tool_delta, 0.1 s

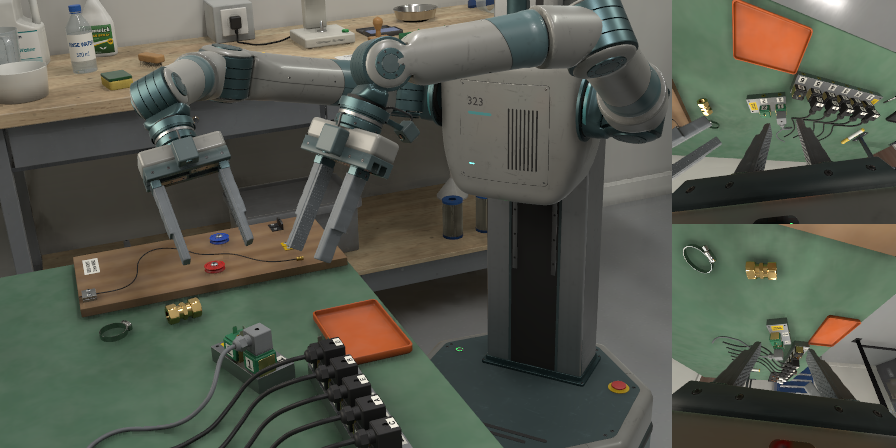R -208 526 1212, 33 73 -60, 92 -9 39, 84. L -65 491 1108, -42 84 -35, 67 2 -74, 46. Camera 667, -2 38 92, 100 6 0

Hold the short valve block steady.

R486479557492486483500 L473489559502487506500
